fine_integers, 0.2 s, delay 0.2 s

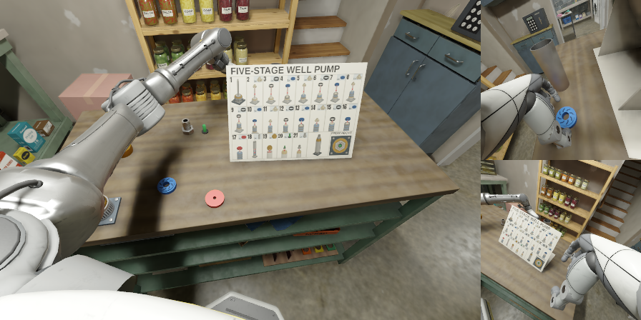R 564 -339 352, -15 25 -96, 86 50 0, 38, tips 13 14 127, 17 88 129, 7 47 80, -11 43 71. L 815 213 47, -17 -16 -97, -70 71 1, 41, tips 13 -12 130, 16 -90 130, 7 -47 80, -11 -43 71. Base. Camera 131 20 511, 62 19 -76, 28 -96 0
56422,-33911,35177,-14319,-24953,-2123,3794,1319,1369,12699,1655,8831,12873,703,4737,7997,-1061,4340,7096,81522,21310,4678,11072,-27042,1197,4060,1262,-1179,12975,1647,-9025,13045,692,-4693,8048,-1052,-4346,7123,0,0,0

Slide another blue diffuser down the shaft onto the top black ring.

56394,-33879,35203,-14319,-24955,-2121,3845,1336,1373,12700,1658,8828,12877,705,4743,7961,-1060,4355,7042,81904,20661,3265,11115,-27114,1216,4066,1310,-1164,12979,1649,-9026,13042,617,-4710,8048,-1049,-4345,7132,-4,-3,3
